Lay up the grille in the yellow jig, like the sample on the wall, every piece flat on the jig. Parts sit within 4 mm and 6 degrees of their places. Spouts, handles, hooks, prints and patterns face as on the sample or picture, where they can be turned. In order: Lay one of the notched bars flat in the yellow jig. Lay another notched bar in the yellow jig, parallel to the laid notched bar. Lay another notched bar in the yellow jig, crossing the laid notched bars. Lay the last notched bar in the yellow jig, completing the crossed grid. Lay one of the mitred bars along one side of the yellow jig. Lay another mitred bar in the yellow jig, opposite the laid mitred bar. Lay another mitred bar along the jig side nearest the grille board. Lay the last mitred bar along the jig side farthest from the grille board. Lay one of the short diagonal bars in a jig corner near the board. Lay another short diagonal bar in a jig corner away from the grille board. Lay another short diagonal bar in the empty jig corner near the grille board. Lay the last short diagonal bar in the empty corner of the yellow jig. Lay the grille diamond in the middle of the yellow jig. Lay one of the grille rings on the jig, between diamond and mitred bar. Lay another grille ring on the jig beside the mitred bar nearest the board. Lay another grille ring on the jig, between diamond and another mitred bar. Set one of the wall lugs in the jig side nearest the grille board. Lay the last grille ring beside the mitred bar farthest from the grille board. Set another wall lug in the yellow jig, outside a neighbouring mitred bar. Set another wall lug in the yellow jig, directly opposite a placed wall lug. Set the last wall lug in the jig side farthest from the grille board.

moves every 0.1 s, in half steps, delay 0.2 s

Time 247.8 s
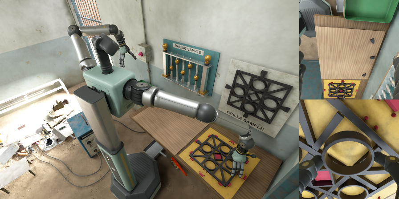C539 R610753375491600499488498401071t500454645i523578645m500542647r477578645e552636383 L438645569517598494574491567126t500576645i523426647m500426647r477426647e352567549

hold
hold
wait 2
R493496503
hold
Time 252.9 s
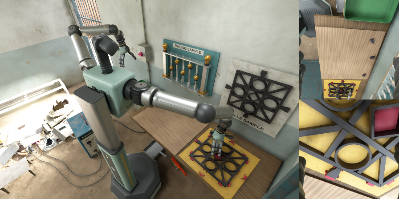C539 R589748414485599500481497402126t500425645i523601631m500573647r477603629e551632379 L438645569517598494574491567126t500576645i523426647m500426647r477426647e352567549

R436498606499506497500e518500539
R435496608499506497500e524500553
R438496607499506497500
R439498606501506498500
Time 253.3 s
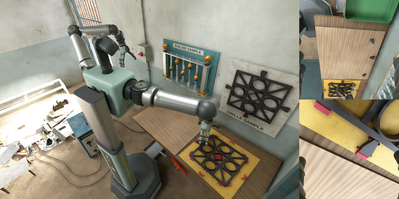C539 R576748438488599501476498403126t500425645i523601631m500573647r477603629e553633384 L438644569517598494574491567126t500576645i523426647m500426647r477426647e352567549

R437498605501506498500
R437498605499506497500
R438496607500506496500
R436498606499506497500
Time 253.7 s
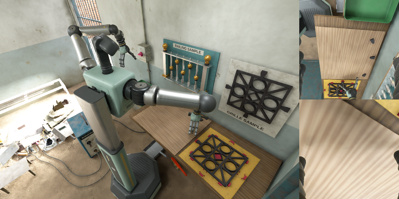C539 R563748461490600501472498404126t500425645i523601631m500573647r477603629e558634397 L438644569517598494574491567126t500576645i523426647m500426647r477426647e352567549

R436498606499506497500e506512607
R440498604499506497500e500508610
R442496605500506496500
R439498606500506496500
